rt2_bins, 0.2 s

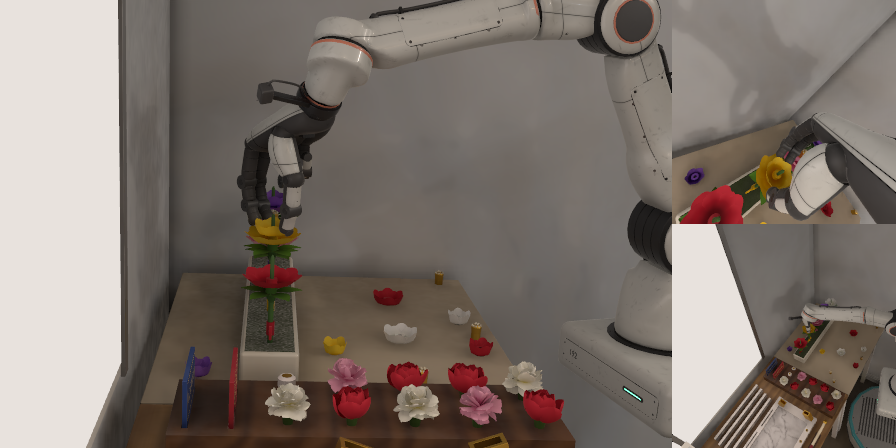R 677 -163 220, 0 1 -100, 29 -96 -1, 52, tips 21 28 177, 34 101 178, 9 101 178, -14 58 87, -30 57 79. Base. Camera 1030 1157 553, -32 -92 -24, -95 31 5

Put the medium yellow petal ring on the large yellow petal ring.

0 128 128 128 128 128 128 152 128 127 128 128 129 128 128 129 128 128 128 128 128 128 128 128 128 128
